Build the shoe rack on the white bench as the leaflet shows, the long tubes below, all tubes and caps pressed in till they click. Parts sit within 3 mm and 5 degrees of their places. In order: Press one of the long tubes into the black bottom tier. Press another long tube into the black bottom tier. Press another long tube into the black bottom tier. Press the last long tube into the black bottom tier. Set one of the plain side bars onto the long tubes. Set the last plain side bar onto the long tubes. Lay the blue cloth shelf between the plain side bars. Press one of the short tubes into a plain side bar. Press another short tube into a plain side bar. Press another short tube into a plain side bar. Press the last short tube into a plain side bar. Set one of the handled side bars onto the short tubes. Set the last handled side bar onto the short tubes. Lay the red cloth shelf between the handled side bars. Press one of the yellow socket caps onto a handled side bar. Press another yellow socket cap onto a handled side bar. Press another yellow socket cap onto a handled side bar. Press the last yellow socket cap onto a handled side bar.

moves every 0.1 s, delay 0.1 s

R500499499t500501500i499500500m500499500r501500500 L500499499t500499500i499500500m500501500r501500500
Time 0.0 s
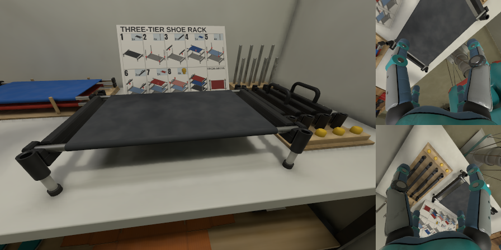C532 R586477327499600500401499487126t500427623i572500623m500572623r428500623e629437271 L492473314500600500599500513126t500573623i573500623m500427623r427500623e429433282 E493532

R496497498500499500500t500509500i491500500m500491500r509500500 L498499498500499500500t500491500i491500500m500509500r509500500
R490495496500498501500t500512500i488500500m500488500r512500500 L494500496500498500500t500488500i488500500m500512500r512500500
R477492492501496502500t500511499i489500499m500489499r511500499 L489502493500497499500t500489500i489500500m500511500r511500500
R462490487502494503500t500508499i490500499m500490499r510500499 L484504490500495498500t500492500i489500500m500511500r511500500
R452489483502492504500t500506500i489500500m500489500r511500500 L482504489500494498500t500494500i489500500m500511500r511500500
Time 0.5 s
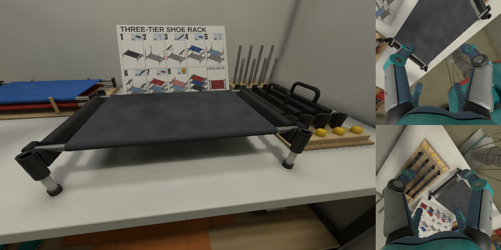C532 R578475324497600500402497483106t500440623i559500623m500559623r441500623e628436272 L489475312500600500599500517106t500560623i560500623m500440623r440500623e425433282 E493532

R450489481501492505500t500505500i488500500m500488500r512500500 L482504490501494499500t500495500i489500500m500511500r511500500
R451490481502492505500t500505500i488500500m500488500r512500500 L482504490501494499500t500495500i489500500m500511500r511500500
R452490481502492504500t500506500i488500500m500488500r512500500e481487510 L482504490500494499500t500494500i489500500m500511500r511500500
R451489479502492504500t500508500i488500500m500488500r512500500 L482504489500494499500t500492500i489500500m500511500r511500500
R451489479502492504500t500509500i488500500m500488500r512500500 L482504489500494499500t500491500i488500500m500512500r512500500
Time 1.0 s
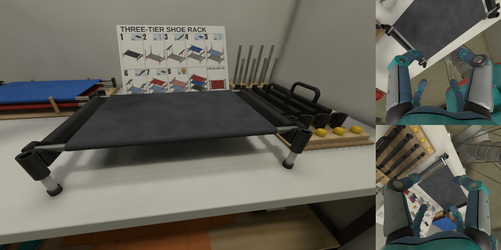C532 R549470313489599503406490466077t500450623i541500623m500541623r459500623e617429279 L478478307503600501596497529078t500550624i542500624m500458624r458500624e410434278 E493532

R453490478503491505500t500509500i488500500m500488500r512500500 L482504490500494498500t500491500i488500500m500512500r512500500
R453490478503491505500t500511500i489500500m500489500r511500500 L482505490500494498500t500491500i487500500m500513500r513500500
R453489477503492504500t500512500i495500500m500495500r505500500 L482505490500494499500t500488500i487500500m500513500r513500500
R453489476503492503500t500512500i496500500m500496500r504500500 L482504490500494499500t500487500i492500500m500508500r508500500
R454489475503492504500t500501499i497500499m500497499r503500499 L482504490500494499500t500487499i493500499m500507499r507500499
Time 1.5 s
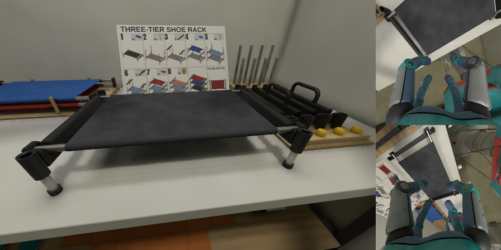C532 R523464302481598506414487451048t500467623i528500623m500528623r472500623e602423285 L468481302506600502591494540045t500533624i525500624m500475624r475500624e398435273 E493532

R455489474503492504500t500512496i479500492m500479492r521500492e468484502 L482504490500495498500t500490499i498500499m500502499r502500499
R456488473503492503500t500504500i499500500m500499500r501500500 L482504489500495498500t500488495i480500491m500520491r520500491
R456488471504492503500t500502501 L482504489499494499500t500497500i498500500m500502500r502500500
R457488470504492503500t500501501i502500501m500502501r498500501 L482504490499494499500t500493498i490500496m500510496r510500496
R459488469504492503500t500500501i505500501m500505501r495500501 L482504490500494499500t500482491i478500486m500522486r522500486e482500484
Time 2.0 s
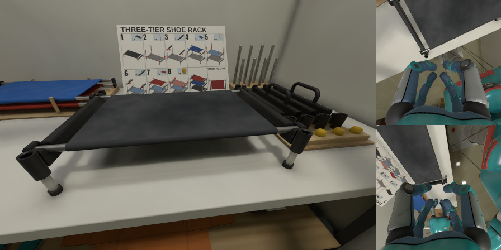C532 R498459287474596509423486438037t500473623i523500622m500523622r477500622e583415285 L458484296508600502586492550021t500520622i515500621m500485621r485500621e387437266 E493532

R460487467504492502500 L482504490500494499500t500499500i500500501m500500501r500500501
R462486465504492502500 L482504489500494498500t500506504i512500506m500488506r488500506
R463486464503492502500 L482505489500494498500t500510506
R465485462503493501500 L482504490500494499500
R470485459504493501500 L483504490499494499500i504500501m500496501r496500501
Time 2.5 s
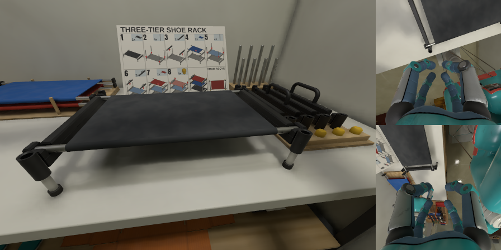C532 R479453270470595511433488427040t500473623i526500623m500526623r474500623e566409280 L449487292511599503580489559024t500520623i518500623m500482623r482500623e379438259 E493532

R474484456504492501500 L483504490499494499500
R480483453503492500500 L482504490500494499500
R485482451503492499500 L482504490500494498500
R494483451503493498500 L482505489500495498500
R504483451502493497500 L482505489499495499500
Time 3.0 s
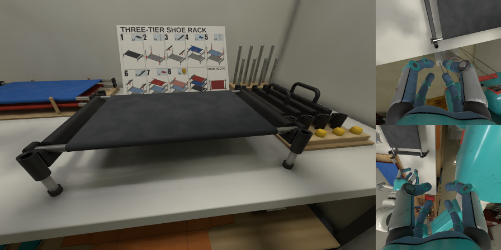C532 R467443243470594514445494417040t500473623i527500623m500527623r473500623e549401264 L438491286514599504572487568028t500521623i520500623m500479623r480500623e370442246 E493532

R516484453502493496500 L483504490499494499500
R526485457501492495500 L482504491499494499500
R534487463500492495500 L482504490500494499500
R540489468500492494500 L482505490500494499500
R544490472500493493500 L482504490499494499500
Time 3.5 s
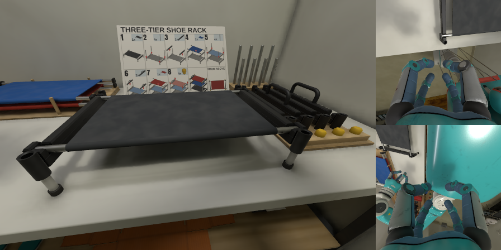C532 R483436221476596512458501409040t500473623i527500623m500527623r473500623e553396255 L428494281516599504564486576028t500521623i520500623m500479623r480500623e364444233 E493532

R546492476500493493500 L483504490499494499500
R548493479499492493500 L482505490499494498500
R549494482499492492500 L482504491499494498500
R550495484499492492500 L482504491499494499500
R550495486499492492500 L482505490499495499500
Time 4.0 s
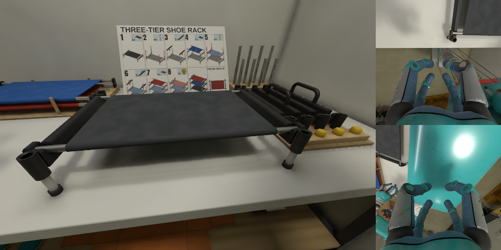C532 R506434211487599509470505405040t500473623i527500623m500527623r473500623e563394254 L420497276518598504555486582028t500521623i520500623m500479623r480500623e361446222 E493532

R551495487499492492500 L482505490499495499500
R551496488499492492500 L482504490499494499500
R551497490498492493500 L482504490499494499500
R551497491498492493500e521506508 L482505490499494499500
R552497492498492492500 L482505491500494499500
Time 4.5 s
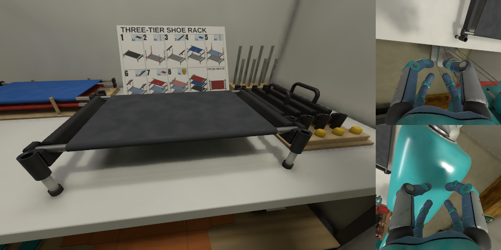C532 R535432205499600506486506401040t500473623i527500623m500527623r473500623e577395256 L410500271520598505545486588028t500521623i520500623m500479623r480500623e360447208 E493532

R551498493498492492500 L482504491500494499500
R552498493498492493500 L482504490499494499500
R553498494498492493500 L482505490498495499500
R552499495498492493500 L482505490499495499500e504503482
R551499496498492493500 L482504490499494499500e503506482
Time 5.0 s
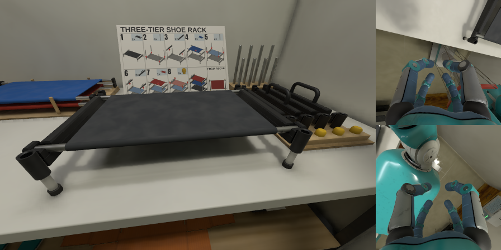C532 R567432201513599503503503400040t500473623i527500623m500527623r473500623e593400260 L399503265522597506534487593028t500521623i520500623m500479623r480500623e362448194 E493532

R546499497498492494500 L484503491499495499500e504503485
R538499498498494495500 L487503493499496499500
R525499499499496497500 L492502496499497500500
R510499500 L497500498
R501499500
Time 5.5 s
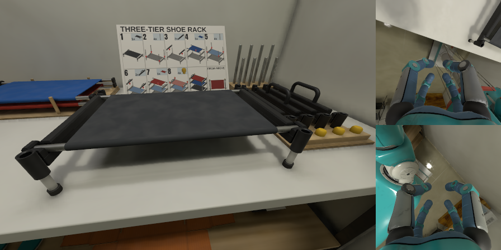C532 R584432200519598502513500401040t500473623i527500623m500527623r473500623e601403261 L393505262523597506528488595028t500521623i520500623m500479623r480500623e364449189 E493532

hold
hold
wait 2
R500498499 L500498500
R500498499
hold
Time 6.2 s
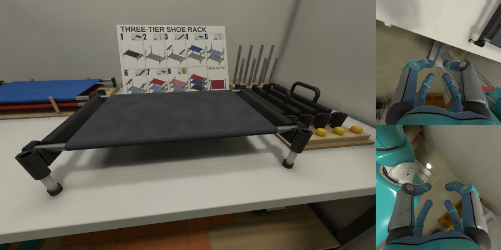C532 R584432200519598502513500401040t500473623i527500623m500527623r473500623e601403261 L393504262523597506528488595028t500521623i520500623m500479623r480500623e364449189 E493532

hold
E503499
E520496
E549491
E584484
E612479
E628476
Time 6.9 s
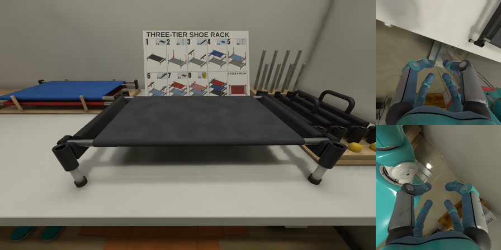C530 R575433182519598498489500401040t500473623i527500623m500527623r473500623e605404237 L403505286524597500549488586028t500521623i520500623m500479623r480500623e358449222 E506530

E628476
E612479
E582485
hold
hold
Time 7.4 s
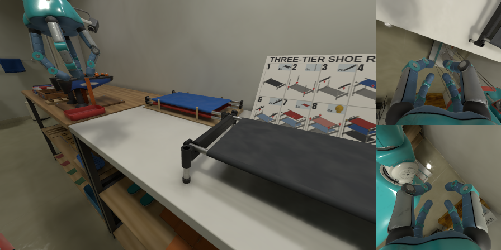C524 R537435150515598488437500422040t500473623i527500623m500527623r473500623e593406180 L450507330520597487588488546028t500521623i520500623m500479623r480500623e377452300 E539524

hold
hold
hold
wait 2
R500498500 L500498500
R499495500e500495499 L500495500e500491499
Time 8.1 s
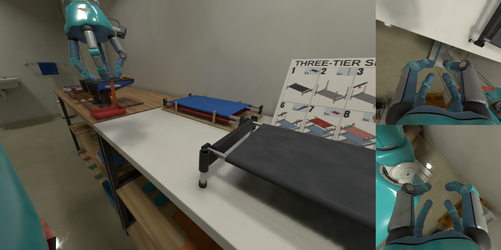C523 R532435148514598487432500427040t500473623i527500623m500527623r473500623e589407174 L457508334519597486591488540028t500521623i520500623m500479623r480500623e382452309 E543523

R499489499e500489496 L500489500e501482497
R499484499e501485494 L500483499e501475497
R500480499e501482494 L500479499e501473497
R500475500e500480495 L500475500e501472497
R500474500e499479495 L500474500e501473497
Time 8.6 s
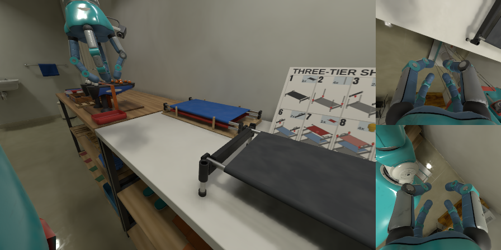C523 R531434148514598487432500427040t500473623i527500623m500527623r473500623e589407171 L457507334519597486591488540028t500521623i520500623m500479623r480500623e383448308 E543523

R500477500e500480496 L500476500e501475498
R500479500e500480497 L500478500e501476498
R500479500e500480497 L500479500e501476498
R500478500e500480497 L500479500e500477498
R500479500e500480497 L500480500e500477499
